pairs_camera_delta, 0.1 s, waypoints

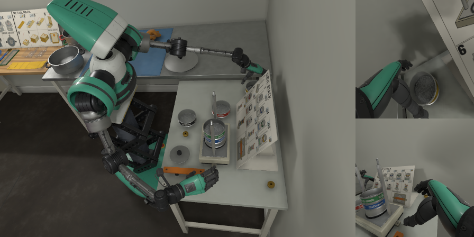R 109 221 1031, 46 -23 86, 82 -26 -51, 84, tips 15 -3 124, 21 96 125, 4 96 125, -12 96 121, -27 96 106. L 453 -212 1436, 16 63 76, -99 8 15, 96, tips 15 24 116, 21 -118 117, 4 -118 118, -12 -119 115, -28 -115 94. Base. Camera 1113, -16 -63 -76

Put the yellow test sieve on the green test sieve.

R: position x=+0 y=+0 z=+0 rotation rx=-0.3 ry=-0.2 rz=+0.1 grip=-1 thumb thumb_x=+0 thumb_y=+0 thumb_z=+0 middle middle_x=+0 middle_y=+0 middle_z=+0 ring ring_x=+0 ring_y=+0 ring_z=+0 little little_x=+0 little_y=+1 little_z=+0 | L: position x=+3 y=+4 z=+6 rotation rx=+0.0 ry=+0.2 rz=+0.4 thumb thumb_x=+0 thumb_y=+0 thumb_z=+0 index index_x=+0 index_y=+0 index_z=+0 middle middle_x=+0 middle_y=+0 middle_z=+0 ring ring_x=+0 ring_y=+0 ring_z=+0 little little_x=+0 little_y=+0 little_z=+0
